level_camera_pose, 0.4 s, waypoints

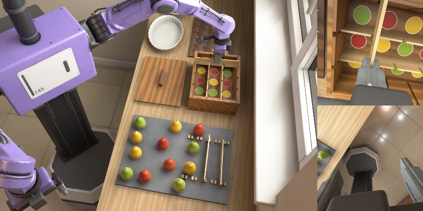R -301 806 245, 0 100 0, -80 0 -60, 94. L 258 1074 970, 3 100 0, -16 0 -99, 3. Base. Camera 1205, -1 83 56, 100 1 0
R425701311500600500420500440094 L565769492503600500484500401003 B500500500

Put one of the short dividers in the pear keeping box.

L565770492501600500484500401000
